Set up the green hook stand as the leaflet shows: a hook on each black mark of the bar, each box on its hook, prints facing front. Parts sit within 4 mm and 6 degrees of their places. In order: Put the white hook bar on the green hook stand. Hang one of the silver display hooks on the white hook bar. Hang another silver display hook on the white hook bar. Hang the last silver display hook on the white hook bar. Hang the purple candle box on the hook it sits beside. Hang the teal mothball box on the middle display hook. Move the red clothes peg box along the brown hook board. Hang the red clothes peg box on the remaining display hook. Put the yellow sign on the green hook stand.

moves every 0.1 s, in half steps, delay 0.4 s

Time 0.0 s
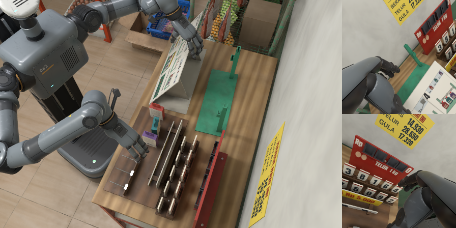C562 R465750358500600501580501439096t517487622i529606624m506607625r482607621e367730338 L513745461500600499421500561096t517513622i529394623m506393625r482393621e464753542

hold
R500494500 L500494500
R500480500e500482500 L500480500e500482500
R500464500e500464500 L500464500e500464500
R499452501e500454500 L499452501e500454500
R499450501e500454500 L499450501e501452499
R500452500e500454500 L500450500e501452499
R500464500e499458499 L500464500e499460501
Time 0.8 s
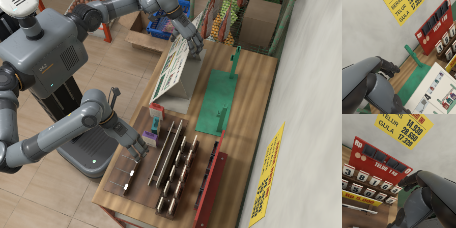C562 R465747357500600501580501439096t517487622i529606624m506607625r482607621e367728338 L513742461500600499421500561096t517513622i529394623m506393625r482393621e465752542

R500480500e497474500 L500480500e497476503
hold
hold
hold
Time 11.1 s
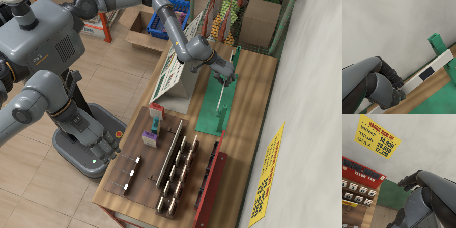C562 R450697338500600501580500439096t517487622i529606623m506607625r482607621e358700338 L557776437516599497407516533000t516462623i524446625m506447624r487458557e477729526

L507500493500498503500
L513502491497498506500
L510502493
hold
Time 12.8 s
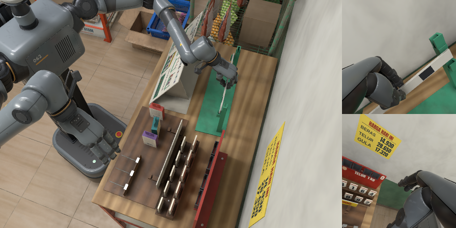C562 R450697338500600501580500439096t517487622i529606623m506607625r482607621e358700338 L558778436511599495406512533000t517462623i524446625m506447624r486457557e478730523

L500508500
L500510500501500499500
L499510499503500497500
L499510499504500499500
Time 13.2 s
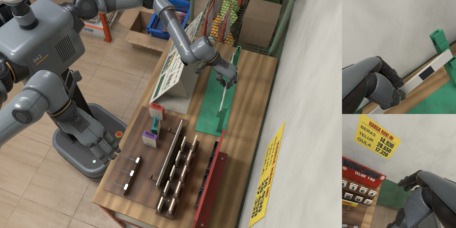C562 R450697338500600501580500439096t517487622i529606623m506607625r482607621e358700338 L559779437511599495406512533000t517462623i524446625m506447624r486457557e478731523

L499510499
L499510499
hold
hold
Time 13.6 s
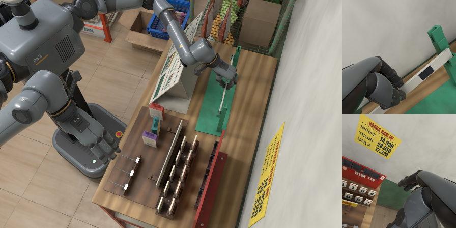C562 R450697338500600501580500439096t517487622i529606623m506607625r482607621e358700338 L558781437512599496407513533000t517462623i524446625m506447624r486457557e478732523

hold
L499502499t503477490i499513494m500510495
Lt501494498i500503499m500502499
Lt500501500i500499500m500499500
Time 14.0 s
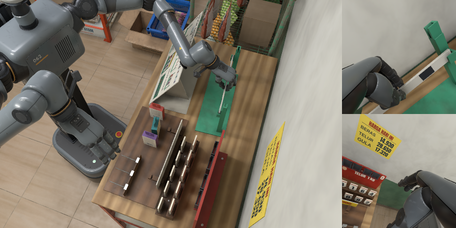C562 R450697338500600501580500439096t517487622i529606623m506607625r482607621e358700338 L558783437512599498407512534000t517462623i524446625m506447624r486457557e478732522

L500502500t500501500i500499500m500499500
Lt500501500i500498500m500498500
Lt500502500i500498500m500498500
Lt500507500i501492500m500492500r500501502
Lt501508500r500501505
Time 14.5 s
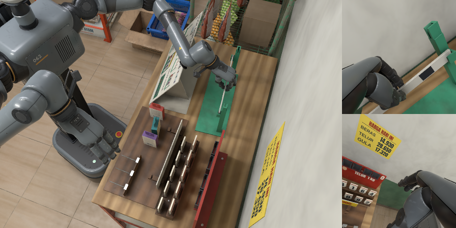C562 R449697338500600501580500439096t517487622i529606623m506607625r482607621e358700338 L558783437513599498407513533001t517463623i524445625m506446624r486457557e478733522

Lt500505500r500501505
Lt500501500r500501505
Lr500501505
Lr500501504
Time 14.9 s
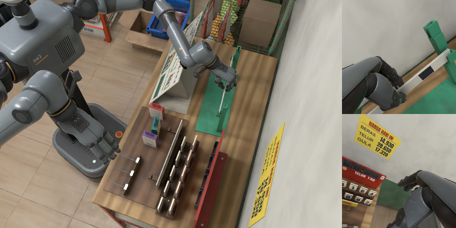C562 R450698338500600501580500439096t517487622i529606623m506607625r482607621e358700338 L558784437512599498407512533008t516466623i524442625m506443624r486457557e478733522

Lr500501503
hold
hold
L500480500
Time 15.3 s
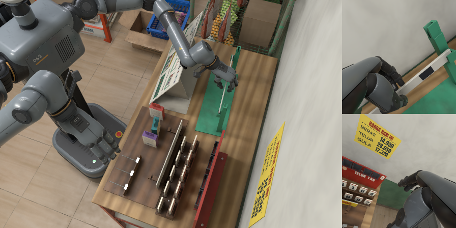C562 R450697338500600501580500439096t517487622i529606623m506607625r482607621e358700338 L558784437512599498407512533018t517471623i525436625m506437624r487459564e478733522

L499462499t500502500i500498499m500498500
L486462491
L471476480i500498500m500498500
L451486464501500501500
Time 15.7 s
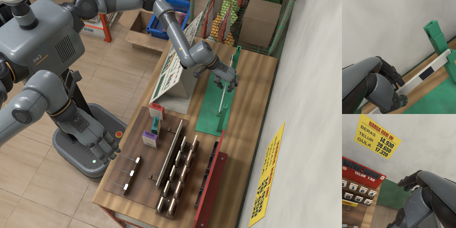C562 R450697338500600501580500439096t517487622i529606623m506607625r482607621e358700338 L558783437512599498407512533018t517470623i525436625m506437624r487460566e478733522

L430494447e505502487
L415498434500500503500e507506480
L409500429501500504500e510514467
L403500426501500504500e510518461
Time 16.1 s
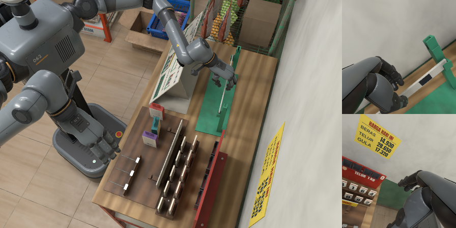C562 R450697338500600501580500439096t517487622i529606623m506607625r482607621e358700338 L552776432512599498407512533022t517472623i525434625m506435624r487460566e478731522

L403500426501500504500
L403500426
L403500426501500504500
L402500427
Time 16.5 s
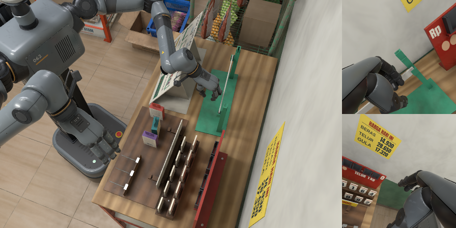C562 R450697338500600501580500439096t517487622i529606623m506607625r482607621e358700338 L533776418510599498406510533022t517472623i525434625m506435624r487460566e480733516

L404502427501500504500e504518427
L404506427501500504500e499516422
L404510427501500504500e494518419
L406520429501502504500e488522419
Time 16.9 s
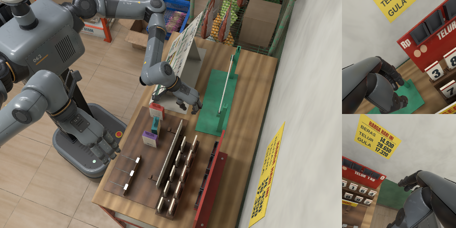C562 R450697338500600500580500439096t517487622i529606623m506607625r482607621e358700338 L514776404508600499406508533022t517472623i525434625m506435624r487460566e481737507

L409530429501502504500e481526420
L411542432e474528421
L413552434500500503500e468528423
L419562441500500503500e464530433
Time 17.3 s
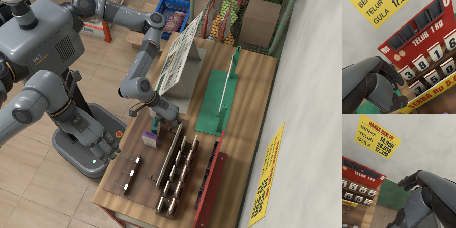C562 R450698338500600501580500439096t517487622i529606623m506607625r482607621e358700338 L493778388506600499406506533022t517472623i525434625m506435624r487460566e481742490

L425570444498500504500e460530439
L439566453
L452556465
L474546480
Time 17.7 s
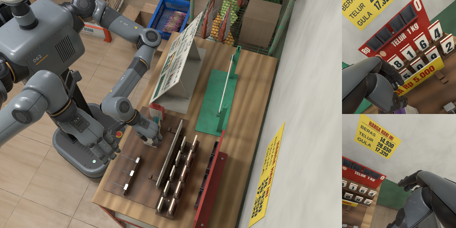C562 R450698338500600501580500439096t517487622i529606623m506607625r482607621e358700338 L474787374504600500406504534022t517472623i525434625m506435624r487460566e475747473

L489538494
L497522500
L501508501
hold
